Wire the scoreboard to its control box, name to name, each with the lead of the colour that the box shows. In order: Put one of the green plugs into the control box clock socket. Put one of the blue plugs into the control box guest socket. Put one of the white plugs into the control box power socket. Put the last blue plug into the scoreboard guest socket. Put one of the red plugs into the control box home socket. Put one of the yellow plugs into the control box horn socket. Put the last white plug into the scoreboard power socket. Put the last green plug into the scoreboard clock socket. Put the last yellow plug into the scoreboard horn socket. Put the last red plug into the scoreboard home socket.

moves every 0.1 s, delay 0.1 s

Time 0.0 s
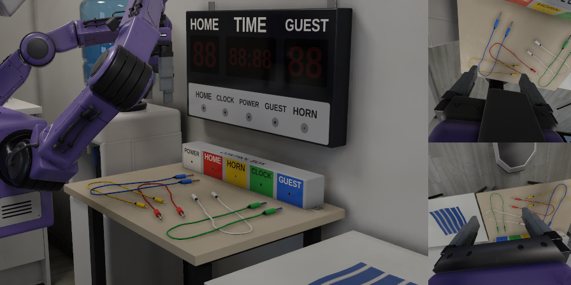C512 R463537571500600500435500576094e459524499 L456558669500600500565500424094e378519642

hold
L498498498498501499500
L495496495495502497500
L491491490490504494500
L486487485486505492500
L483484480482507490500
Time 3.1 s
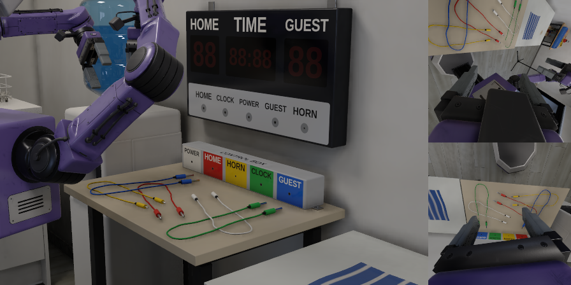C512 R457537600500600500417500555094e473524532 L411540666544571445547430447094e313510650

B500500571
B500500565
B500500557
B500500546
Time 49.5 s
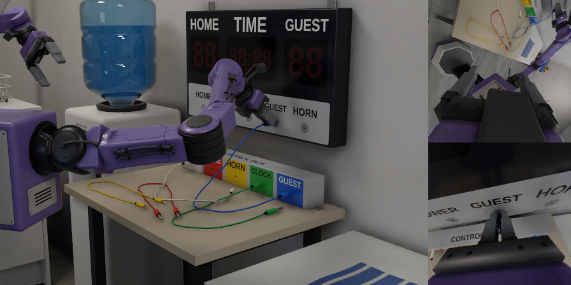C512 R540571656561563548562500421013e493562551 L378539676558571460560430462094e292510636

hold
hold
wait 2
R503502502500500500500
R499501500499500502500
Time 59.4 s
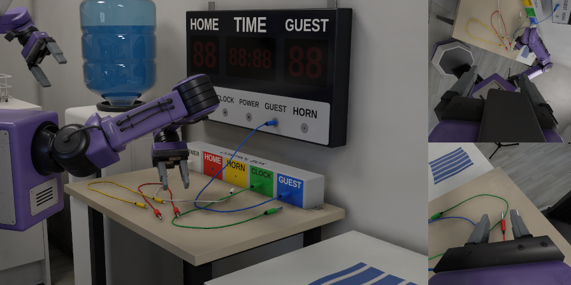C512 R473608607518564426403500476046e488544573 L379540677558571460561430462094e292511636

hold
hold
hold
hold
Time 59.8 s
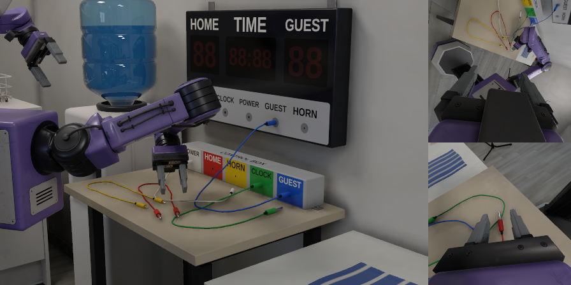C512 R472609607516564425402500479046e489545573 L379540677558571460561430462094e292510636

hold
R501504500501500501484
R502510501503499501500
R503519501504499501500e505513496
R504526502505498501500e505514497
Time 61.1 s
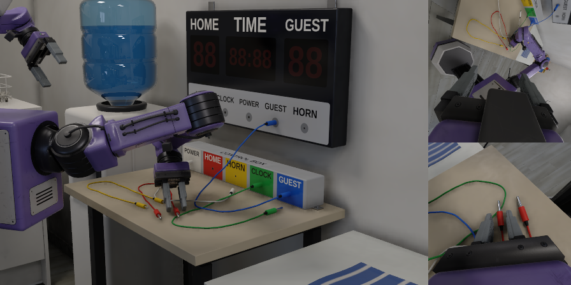C512 R473622607516569430403500477030e491552573 L379540677558571460561430462094e292510636

hold
R500500500500500500470
hold
hold
hold
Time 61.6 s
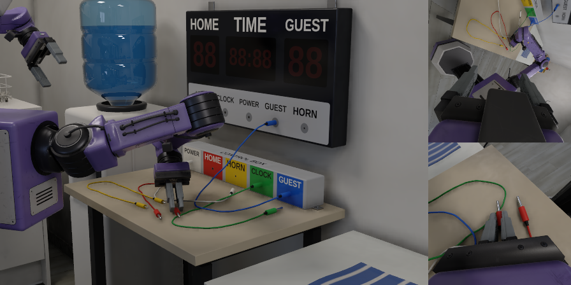C512 R473622607516569430403500477013e491552573 L379540677558571460561430462094e292510636

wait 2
R500493500499498500500
R499485500498496499500e493480505
R499473502496491499500e485464512
R497465505495486498500e479455516
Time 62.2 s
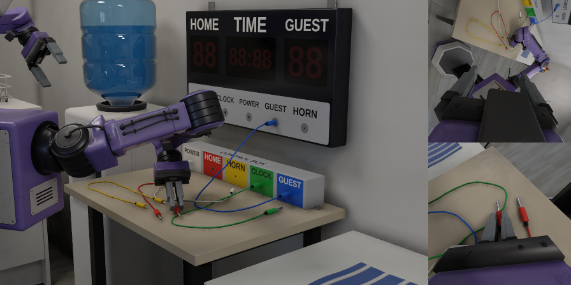C512 R473620608518568429403500475012e490547574 L379540677558571460561430462094e292510636

R495463508495481498500
R493466511496478498500
R491471514498476499500
R490474516499475500500
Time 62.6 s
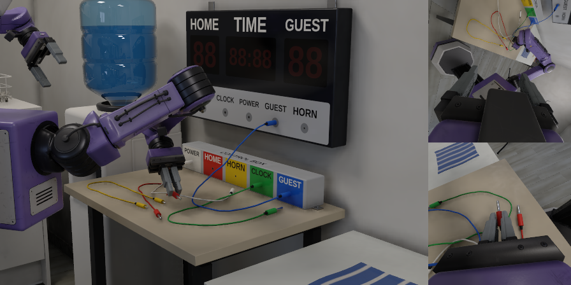C512 R472609610534565432410500456012e483535579 L379540677558571460561430462094e292510636

R490477518500474500500
R491480521500474500500
R494486524500474500500
R496491527500474500500
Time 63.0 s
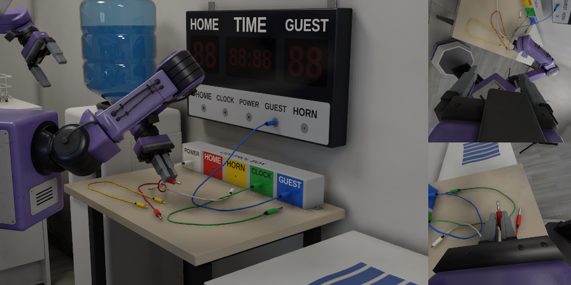C512 R469602616551564444426500432012e477528582 L379540677558571460561430462094e292510636

R498495530500474500500
R498498532500474500500
R498499533500474500500
R498500533500474500500
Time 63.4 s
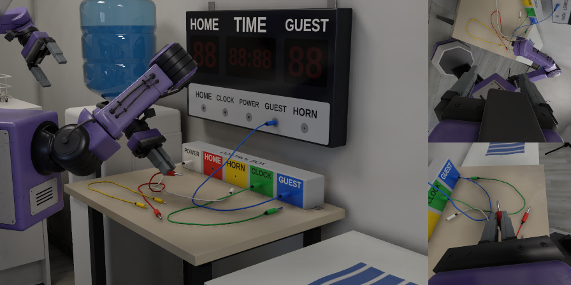C512 R468600625565564460448500415012e473526586 L379540677558571460561430462094e292510636

R498500533500474500500
R498500533500474500500
R498500533500474500500
R497500534501474500500
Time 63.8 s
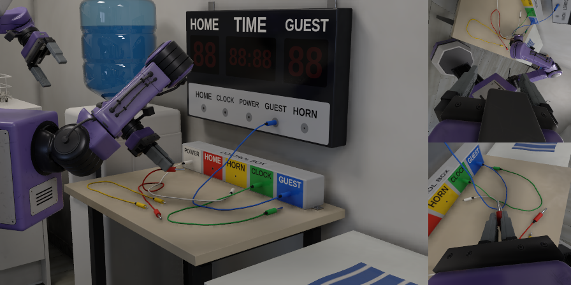C512 R467600634573564477471499404012e472525588 L379540677558571460561430462094e292510636

R497500534501474500500
R496500534501474500500
R496499533500473500500
R495499533500474500500
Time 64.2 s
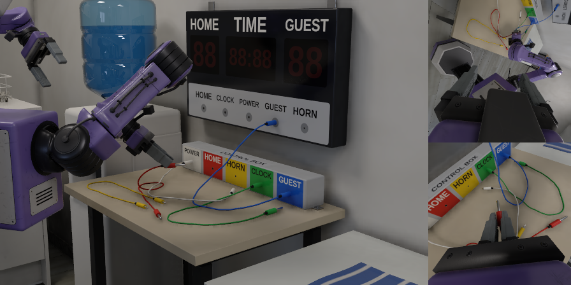C512 R466600647577564501502500400012e472526589 L379540677558571460561430462094e292510636

R496500533500474500500
R497501534500474500500
R503505537501475500500
R511510540501477500500
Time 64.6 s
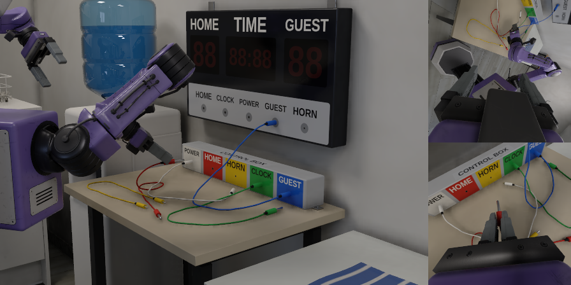C512 R465600657573565522530499405012e474528588 L379540677558571460561430462094e292510636

R523519543501480500500
R533526546500482500500
R540530548500483500500
R542531547500485501500
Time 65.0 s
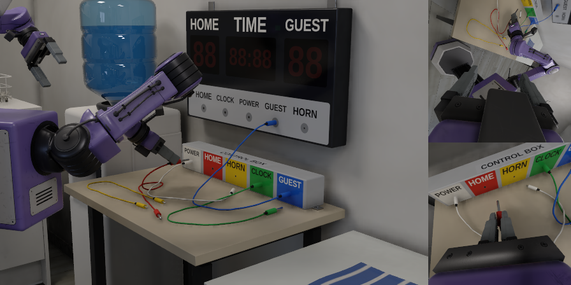C512 R470605669567565536548499412012e478533588 L379540677558571460560430462094e292510636

R538527540499488502500
R532521532498491503500
R523514522498495504500
R515508513498497504500
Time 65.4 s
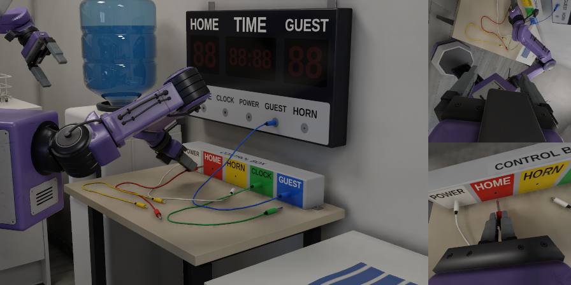C512 R483614684559567545561499421012e482542590 L379540677558571460561430462094e292510636

hold
R504501502
hold
hold
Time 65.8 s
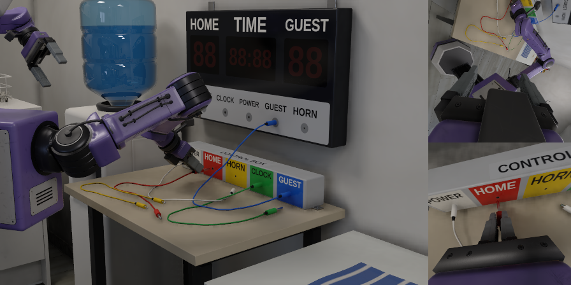C512 R485615686557569545562500422012e483543590 L379540677558571460561430462094e292510636

hold
R504501503
R508501506
R513501510
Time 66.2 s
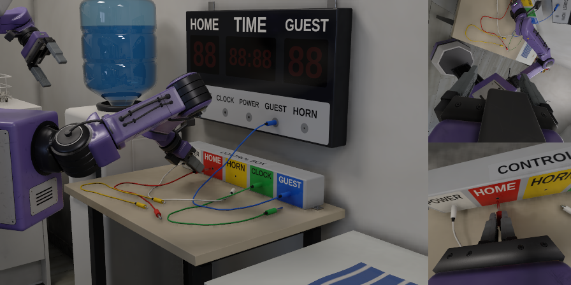C512 R486616687557569545562500422012e483544590 L379540677558571460561430462094e292510636

R516500512
R517500513
R517500513501500498500
R518500514502500497500
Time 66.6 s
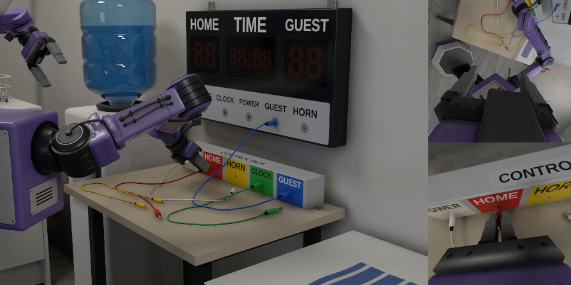C512 R491616690557569545562500422012e483545592 L379540677558571460560430462094e292510636

R518500514503500496500
R516500512
hold
R510500508
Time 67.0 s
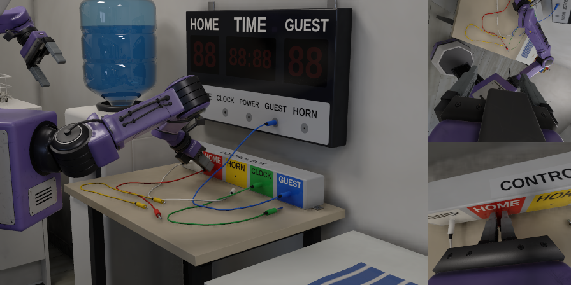C512 R493616692558568545562499422013e482546593 L378539676558571460560430462094e292510636

hold
hold
hold
R504500503501500500500
R500500500499500502500
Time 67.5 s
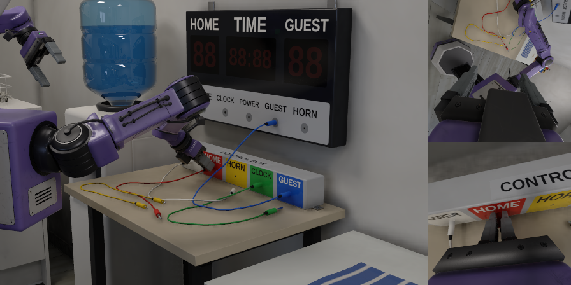C512 R494616692558568545562499422012e482546593 L378539676558571460560430462094e292510636

R499500499
hold
hold
hold
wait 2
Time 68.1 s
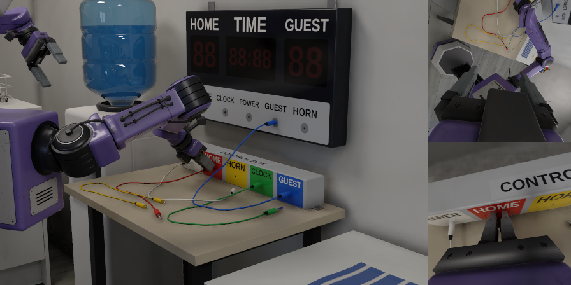C512 R494616692557569545562500422012e483546593 L379540677558571460561430462094e292510636

R499500500500500500518
hold
hold
hold
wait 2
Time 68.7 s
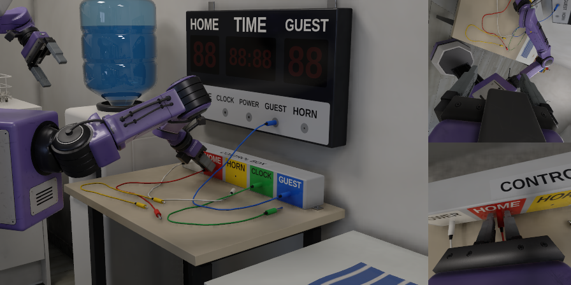C512 R494616692557569545562500422031e483546593 L379540677558571460561430462094e292510636

hold
hold
R497493497500501500516
R494486494501503499500
R487476488502507497500
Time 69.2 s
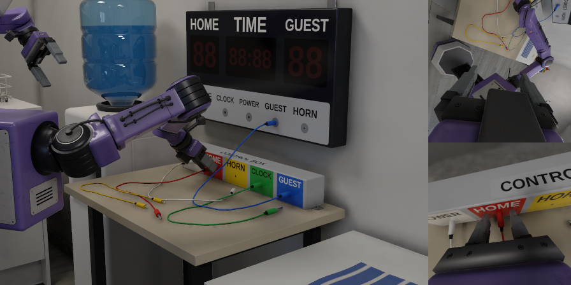C512 R493616692557569545562500421046e483546593 L379540677558571460561430462094e292510636

R482469481503511496500
R478471474503515496500
R477478467502519497500
R476487462501522498500
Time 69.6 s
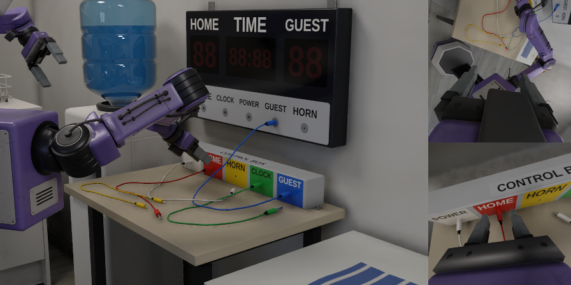C512 R489607687563566541554500416046e481540591 L379540677558571460561430462094e292510636

R476493459500524499500
R475497458500525499500
R475498457499526500500
R475499457499526500500
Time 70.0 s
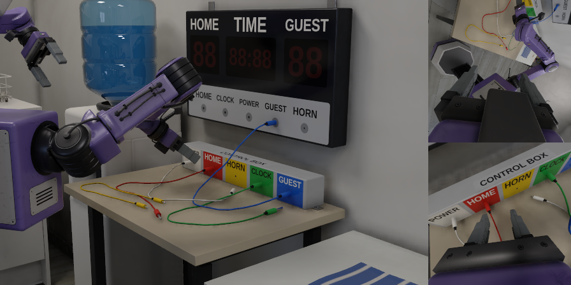C512 R481604675572565525533501405046e476534593 L379540677558571460561430462094e292510636

R474499457499526500500
R474499456499526500500
R473499456500526500500
R473499456500526500500
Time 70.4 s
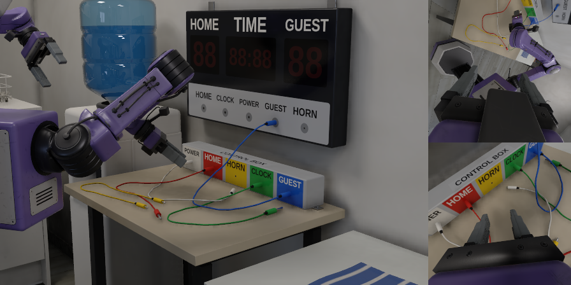C512 R474604662576565504506500400046e472530596 L379540677558571460561430462094e292510636

R473499456499526500500
R473499456499526500500
R472499457499525500500
R471499457500525500500
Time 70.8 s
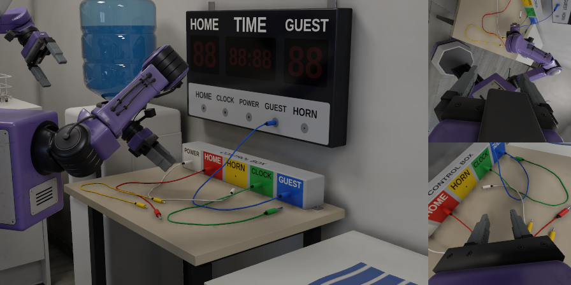C512 R465603646574564481475500403046e468528598 L379540677558571460561430462094e292510636

R471499457500526500500e497498501
R472501457499526500500
R473504459499526501500
R475510462499525501500
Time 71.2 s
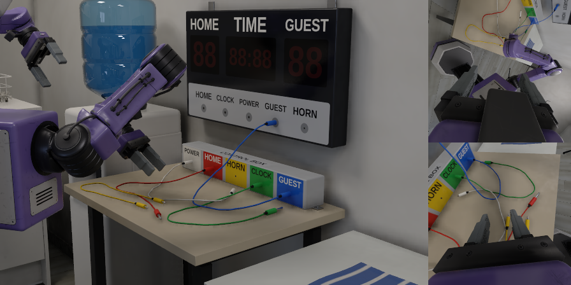C512 R456603633567564462450501413046e468528598 L379540677558571460561430462094e292511636

R477515467499523501500
R482516474500519500500
R488514482499514500500
R493509489500509500500
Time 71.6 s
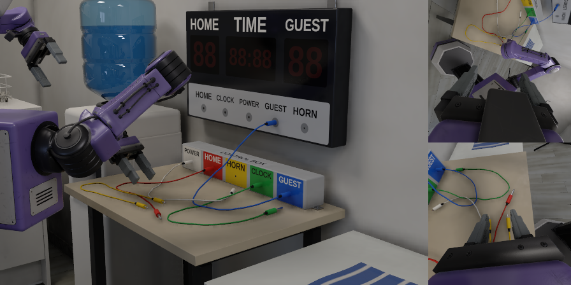C512 R449607623555564447431500427046e472533599 L379540677558571460561430462094e292511636

hold
hold
hold
hold
